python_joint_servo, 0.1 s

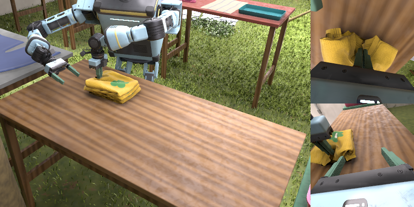R joints 76 62 -57 103 -54 41 -69, 533 -195 112, 28 87 -40, 96 -27 9, 108. L joints 127 -1 -106 94 -83 74 -11, 417 -78 71, 0 0 -100, -97 24 0, 4. Torso joints 377. Base. Camera 1840 501 881, -83 -15 -54, -20 98 3
right.servo_j([1.320, 1.081, -0.995, 1.803, -0.951, 0.720, -1.213])
right.gripper.move(0.108)
left.servo_j([2.211, -0.016, -1.854, 1.635, -1.455, 1.283, -0.194])
left.gripper.move(0.004)
torso.move(0.377)
base.move(0.000, 0.000, 0.000)

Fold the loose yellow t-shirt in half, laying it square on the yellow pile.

left.servo_j([2.206, -0.017, -1.858, 1.633, -1.460, 1.280, -0.193])
left.gripper.move(0.000)
